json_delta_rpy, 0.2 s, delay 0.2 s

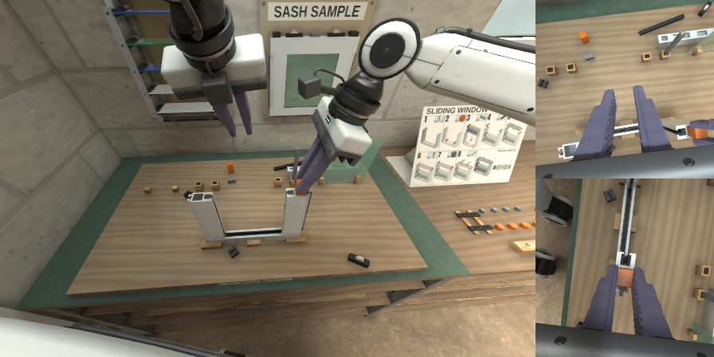R 442 -11 264, -6 29 -95, 97 22 1, 18. L 480 131 362, 44 0 -90, 22 -97 11, 23. Base. Head 10 46. Camera 149 14 569, 69 12 -72, 18 -98 0

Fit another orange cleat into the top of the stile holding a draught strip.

{"right": {"position": {"x": 0.0, "y": 0.0, "z": -3.8}, "grip": 0.00}}
